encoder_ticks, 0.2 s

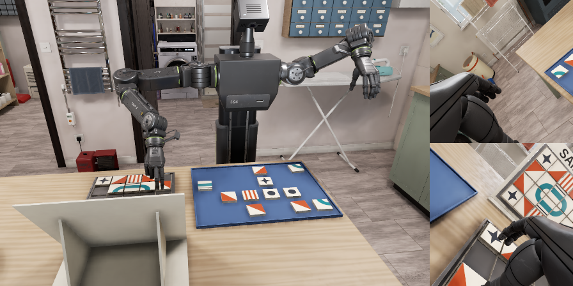R joints 92 85 -109 115 49 -40 50, 495 -377 922, 11 0 -99, 99 1 11, 67, tips 13 -1 105, 20 79 105, 5 79 105, -9 34 56, -18 33 50. L joints 9 112 17 124 100 -70 41, 417 323 1187, 0 0 -100, -100 -1 0, 81, tips 13 10 103, 18 -89 104, 3 -90 105, -11 -90 102, -24 -88 86. Torso joints 718. Base. Camera 1355 -296 1475, -89 11 -44, 12 99 0
3096,3011,803,3362,2609,1588,2621,67,13,-1,105,20,79,105,5,79,105,-9,34,56,-18,33,50,2153,3326,2247,3454,3187,1256,2513,81,13,10,103,18,-89,104,3,-90,105,-11,-90,102,-24,-88,86,718,0,0,2048

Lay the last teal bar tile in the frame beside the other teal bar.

3090,2937,827,3447,2578,1448,2753,68,12,-1,104,20,79,105,5,79,105,-9,34,56,-18,33,50,2152,3326,2247,3453,3187,1256,2512,81,13,10,103,18,-89,104,3,-90,105,-11,-90,102,-24,-88,86,718,0,0,2048
